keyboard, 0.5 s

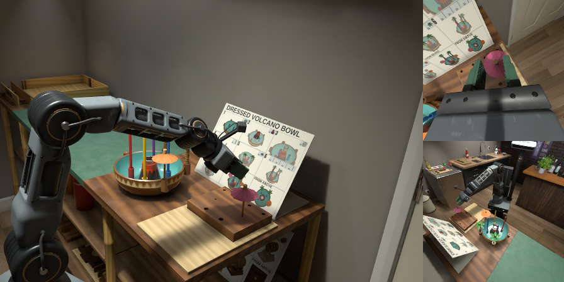R 104 461 948, 74 63 25, 32 0 -95, 36. Base. Camera 668, 2 37 93, 100 -6 0

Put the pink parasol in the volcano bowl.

> d9 f12 w1
